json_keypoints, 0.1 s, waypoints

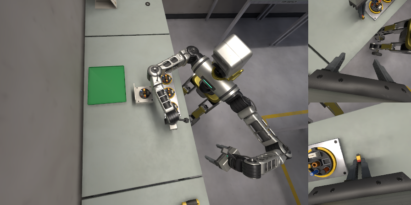R 408 44 23, -17 10 -98, 51 86 0, 11. L 379 306 177, 0 -42 -91, -100 -1 0, 84. Base. Camera 700 60 953, -29 -21 -93, -77 63 10
{"right": {"points": [428.6, 32.3, 140.8, 400.5, 31.0, 23.1, 416.2, 57.6, 23.1]}, "left": {"points": [378.6, 356.2, 286.1, 327.0, 305.6, 177.2, 430.9, 306.2, 177.2]}, "base": [0.0, 0.0, 0.000]}

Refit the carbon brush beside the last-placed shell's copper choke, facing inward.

{"right": {"points": [428.6, 32.2, 147.8, 403.2, 35.7, 30.1, 413.6, 52.8, 30.1]}, "left": {"points": [379.8, 356.2, 286.1, 327.0, 306.3, 177.4, 430.9, 305.5, 177.0]}, "base": [0.1, -0.1, 0.000]}
